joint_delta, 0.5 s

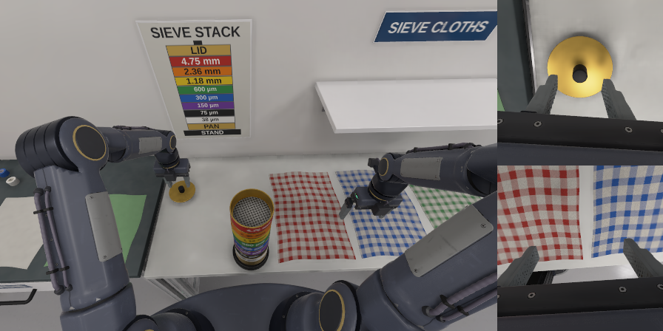R joints 21 13 -10 119 -23 41 -10, 329 -390 133, 0 0 -100, -8 -100 0, 110. L joints -3 53 -5 80 -21 49 9, 561 197 62, 0 0 -100, -9 -100 0, 57. Torso joints 541. Base. Head -6 50. Camera 50 -9 751, 64 -7 -77, -11 -99 0

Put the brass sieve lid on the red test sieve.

L501507499496500497501496
